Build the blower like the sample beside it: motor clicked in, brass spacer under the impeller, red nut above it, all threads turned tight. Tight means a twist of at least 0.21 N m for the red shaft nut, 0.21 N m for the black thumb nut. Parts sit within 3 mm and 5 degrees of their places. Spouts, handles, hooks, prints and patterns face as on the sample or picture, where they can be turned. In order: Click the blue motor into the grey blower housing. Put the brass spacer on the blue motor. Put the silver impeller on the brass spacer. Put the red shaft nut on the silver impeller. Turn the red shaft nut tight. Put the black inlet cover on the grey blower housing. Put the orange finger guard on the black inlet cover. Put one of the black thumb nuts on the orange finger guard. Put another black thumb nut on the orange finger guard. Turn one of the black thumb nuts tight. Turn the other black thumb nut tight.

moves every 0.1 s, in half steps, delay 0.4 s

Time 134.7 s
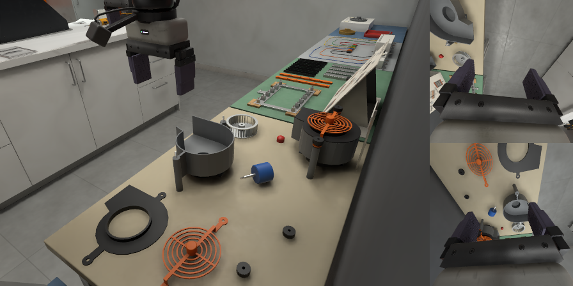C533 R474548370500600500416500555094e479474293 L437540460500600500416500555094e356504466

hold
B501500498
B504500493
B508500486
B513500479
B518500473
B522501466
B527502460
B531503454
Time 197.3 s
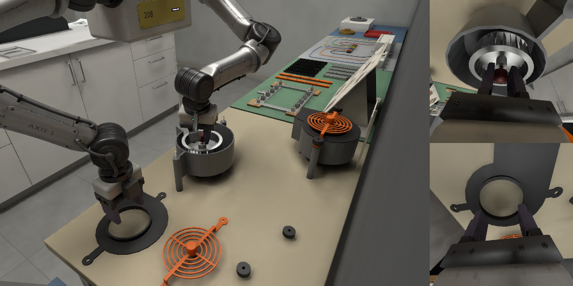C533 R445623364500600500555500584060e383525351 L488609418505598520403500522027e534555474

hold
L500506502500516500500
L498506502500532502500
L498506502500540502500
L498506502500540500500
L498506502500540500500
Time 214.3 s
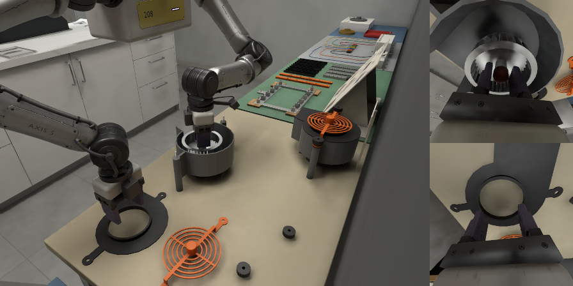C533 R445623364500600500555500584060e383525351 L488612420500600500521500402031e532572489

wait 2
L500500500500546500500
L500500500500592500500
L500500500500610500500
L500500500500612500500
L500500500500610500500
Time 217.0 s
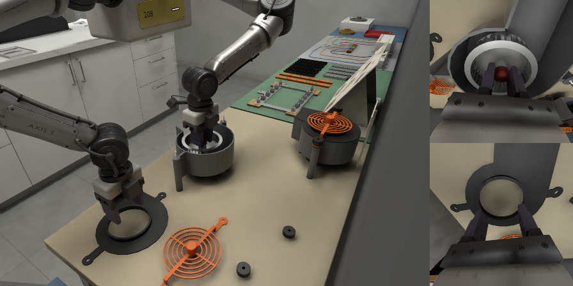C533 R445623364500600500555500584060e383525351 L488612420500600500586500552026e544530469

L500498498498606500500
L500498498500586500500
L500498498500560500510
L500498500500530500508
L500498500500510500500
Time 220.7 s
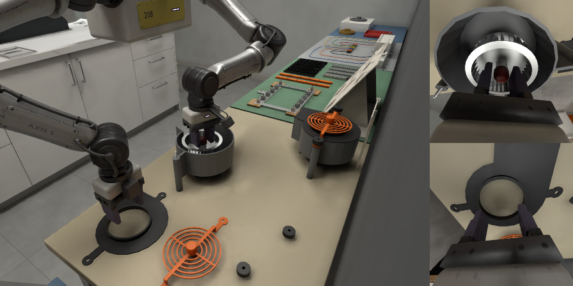C533 R445623364500600500555500584060e383525351 L488612420499600500429500429034e539561484

L500500500500442500500
L500500500500470500500
hold
hold
L500500500500500500466
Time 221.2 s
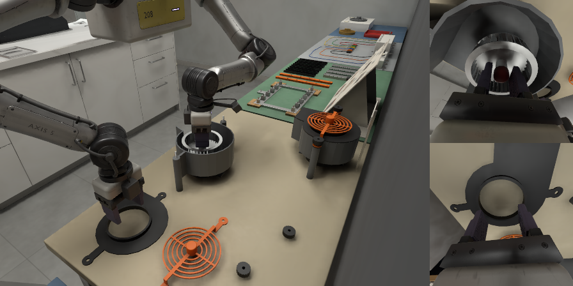C533 R445623364500600500555500584060e383525351 L488612420499600500513500401034e533571489

hold
hold
hold
hold
hold
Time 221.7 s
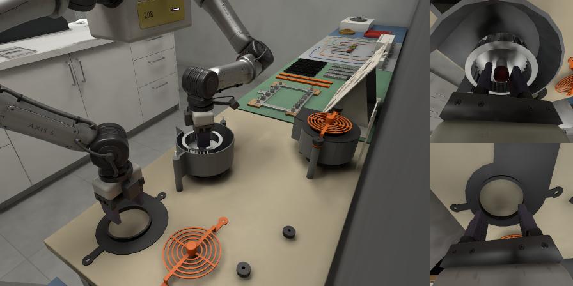C533 R445623364500600500555500584060e383525351 L488612420499600500521500402032e533571489

hold
L500500500
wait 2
L500500500500548500500
L500500500500594500500
L500500500500608500500
L500500500498610500500
L500500500498612500500
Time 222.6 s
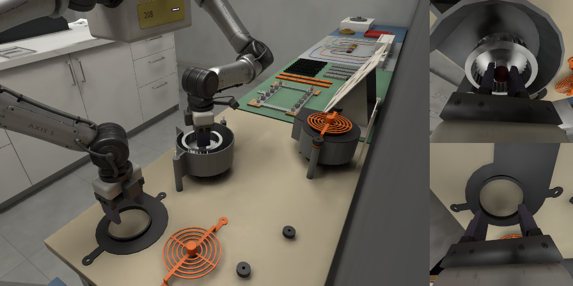C533 R445623364500600500555500584060e383525351 L488612420499600500508500400026e534570488

L500500500498610500500
L500500500498610500500
L500500500498610500500
L500500500498610500500
L500500500500612502500
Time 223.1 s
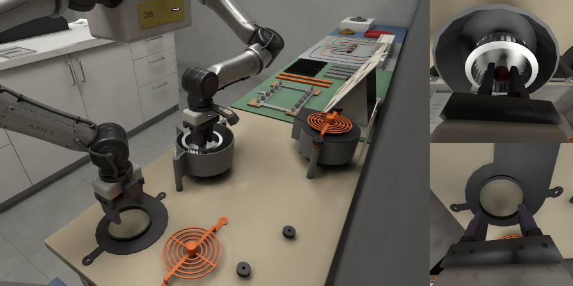C533 R445623364500600500555500584060e383525351 L488612420500600500418500442026e541558482

L500500500500612502500
L500498500500610500500
L500498500500610500500
L500498500500612502500
L500498500500610502500
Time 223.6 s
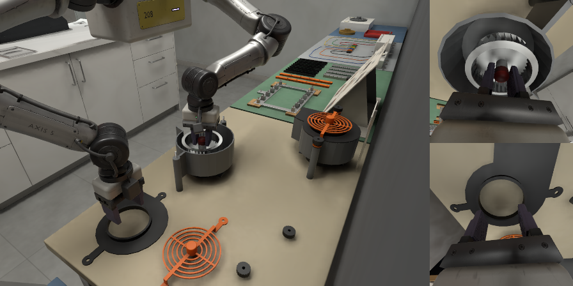C533 R445623364500600500555500584060e383525351 L488612420500600500413500550026e544547477

L500498500500610500500
L500498500500612500500
L500498500500612500500
L500498500500610500500
L500498500500610500500
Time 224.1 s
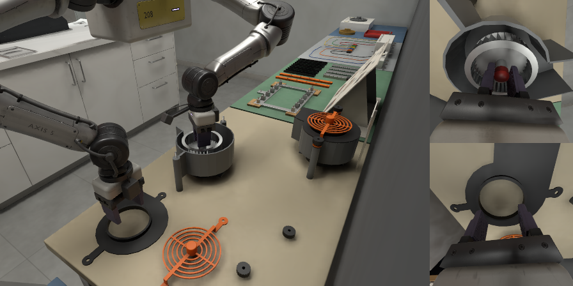C533 R445623364500600500555500584060e383525351 L488612420500600500499500600026e544538473

L500498500500610500500
L500498498500612500500
L500498498498612502500
L500498498498610502500
L500498498500610502500
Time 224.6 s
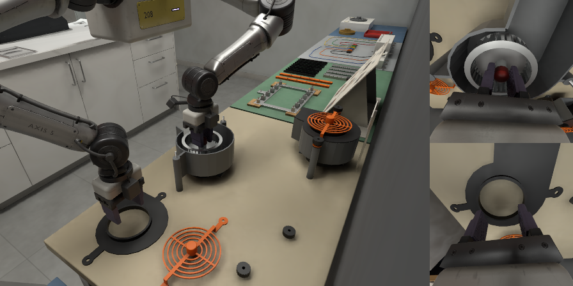C533 R445623364500600500555500584060e383525351 L488612420500600500580500560026e543530469

L500498498500606500500
L500498498500586500500
L500498498500560502510
L500498500500532502508
hold
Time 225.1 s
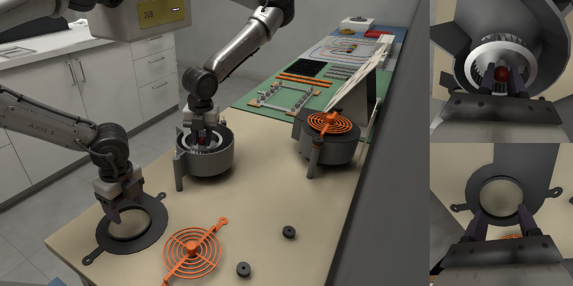C533 R445623364500600500555500584060e383525351 L488612420500600500590500456026e542524466

hold
L500500500
hold
hold
hold
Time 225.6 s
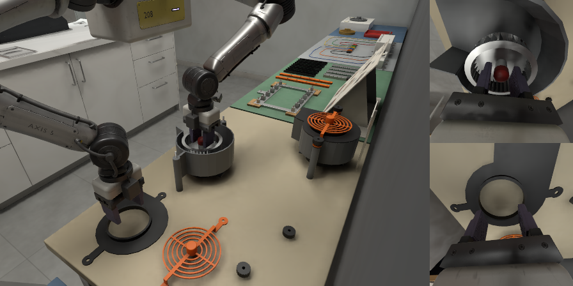C533 R445623364500600500555500584060e383525351 L488612420499600500579501438034e542523465

hold
L500500500500454500500
L500500500500408500500
L500500500500390500500
L500500500500388498500
L500500500500388500500
L500500500500388500500
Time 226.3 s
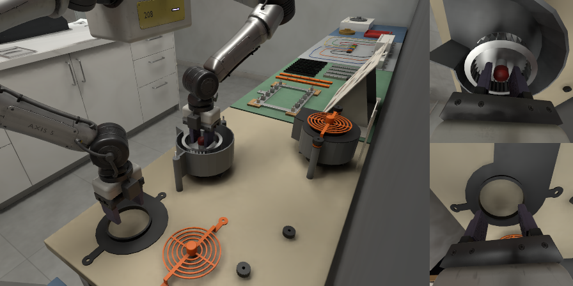C533 R445623364500600500555500584060e383525351 L488612420499600500595501468034e542525466

L500500500502388500500
L500500500500388500500
L500500500500390500500e504520511
L500500500500390500500
L500500500500388500500
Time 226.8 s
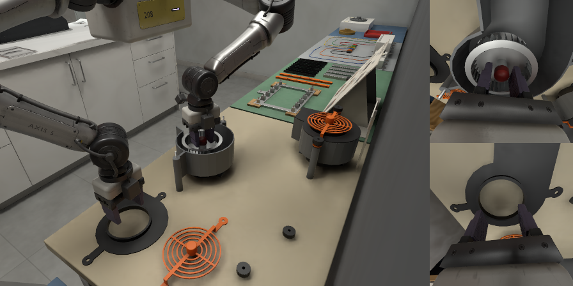C533 R445623364500600500555500584060e383525351 L488612420500600500575500566034e544531470

L500502500500388500500
L500500500500388500500
L500500500500388500500
L500500500500390500500
L500500500500390500500
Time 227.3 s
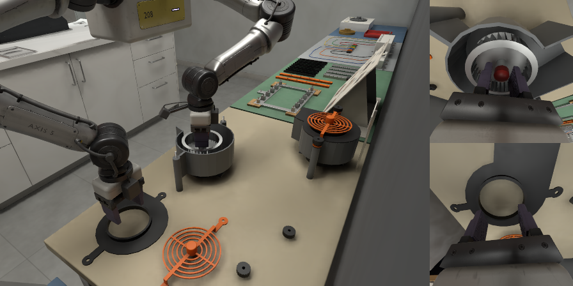C533 R445623364500600500555500584060e383525351 L488612420500600500481500598034e545538473

L500500500500388500500
L500502500500388500500
L500502500502390500500
L500500500502388500500
L500500500500388500500
